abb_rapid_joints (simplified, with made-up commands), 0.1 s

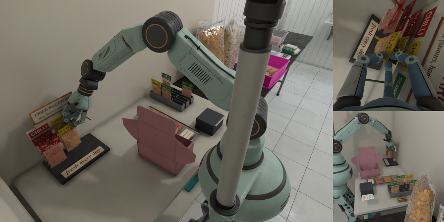R joints -18 43 82 41 37 -17, 602 303 213, 18 50 -85, 98 1 22, 6, tips 0 -13 147, 9 6 146, -8 6 146. Torso joints 319. Base. Camera -147 589 837, 49 -61 -62, -77 -64 1
MoveAbsJ [-17.7,43.0,82.4,41.3,37.5,-17.2], v10, fine, tool0;
g_MoveTo 6.4;
Set_thumb [0.0,-12.9,146.7];
Set_index [8.7,6.0,146.3];
Set_middle [-8.5,5.6,146.3];
Set_torso [319.4];
Set_base [0.0,0.0,0.0];

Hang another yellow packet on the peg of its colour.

g_MoveTo 23.7;
Set_thumb [0.0,-20.6,146.8];
Set_index [17.5,10.1,146.4];
Set_middle [-15.9,9.9,146.7];
Set_base [-0.1,-0.2,0.0];
